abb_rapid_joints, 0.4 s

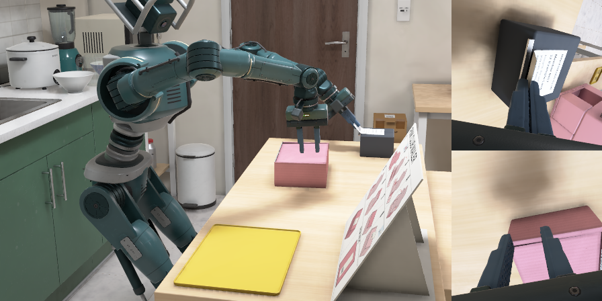R joints 114 29 -121 82 -63 67 -49, 547 -142 133, 7 15 -99, -100 -3 -7, 32. L joints 95 49 -107 83 -115 44 -43, 665 302 99, 67 -2 -74, 74 -3 67, 0. Torso joints 347. Base. Camera 700 -1853 609, -22 94 -27, 98 22 -2
T_ROB_R: MoveAbsJ [113.7,28.8,-120.8,81.7,-62.6,67.0,-48.8], vmax, fine, tool0;
T_ROB_R: g_MoveTo 31.9;
T_ROB_L: MoveAbsJ [95.1,48.7,-106.7,82.9,-115.3,44.1,-43.2], vmax, fine, tool0;
T_ROB_L: g_MoveTo 0.1;
Set_torso [346.9];
Set_base [0.0,0.0,0.0];

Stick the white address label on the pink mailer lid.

T_ROB_L: MoveAbsJ [95.3,48.8,-106.6,83.1,-115.2,44.3,-43.3], vmax, fine, tool0;
T_ROB_L: g_MoveTo 0.0;
Set_base [-0.1,0.1,0.0];
